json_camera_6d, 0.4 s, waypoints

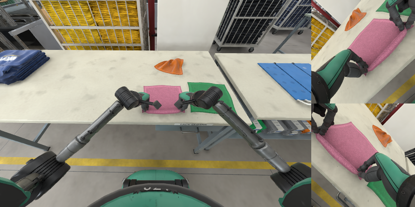R 141 24 563, 0 62 79, -24 -76 60, 0, tips 15 38 125, 26 49 125, 8 53 126, -10 42 56, -22 41 51. L -55 27 562, 0 62 78, -26 76 -60, 0, tips 15 -40 125, 24 -52 126, 8 -51 125, -10 -42 57, -22 -42 51. Base. Head 0 45. Camera 1282, 0 -61 -79
{"right": {"position": [0.141, 0.024, 0.563], "rotation": [-0.970, 0.191, -0.153, -0.245, -0.763, 0.598], "gripper": 0.000, "thumb": [0.015, 0.038, 0.125], "index": [0.026, 0.049, 0.125], "middle": [0.008, 0.053, 0.126], "ring": [-0.010, 0.042, 0.056], "little": [-0.022, 0.041, 0.051]}, "left": {"position": [-0.055, 0.027, 0.562], "rotation": [0.966, 0.204, -0.161, -0.260, 0.757, -0.599], "gripper": 0.000, "thumb": [0.015, -0.040, 0.125], "index": [0.024, -0.052, 0.126], "middle": [0.008, -0.051, 0.125], "ring": [-0.010, -0.042, 0.057], "little": [-0.022, -0.042, 0.051]}, "base": [0.000, 0.000, 0.000], "head": [0.001, 0.779]}

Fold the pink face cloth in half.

{"right": {"position": [0.141, -0.006, 0.545], "rotation": [-0.969, 0.197, -0.151, -0.248, -0.735, 0.631], "gripper": 0.000, "thumb": [0.020, 0.075, 0.107], "index": [0.018, 0.032, 0.118], "middle": [0.004, 0.037, 0.116], "ring": [-0.010, 0.043, 0.056], "little": [-0.021, 0.041, 0.051]}, "left": {"position": [-0.055, -0.003, 0.544], "rotation": [0.965, 0.208, -0.162, -0.263, 0.728, -0.633], "gripper": 0.000, "thumb": [0.019, -0.076, 0.108], "index": [0.019, -0.033, 0.118], "middle": [0.004, -0.037, 0.117], "ring": [-0.011, -0.042, 0.056], "little": [-0.022, -0.042, 0.051]}, "base": [0.000, 0.000, 0.000], "head": [0.001, 0.778]}
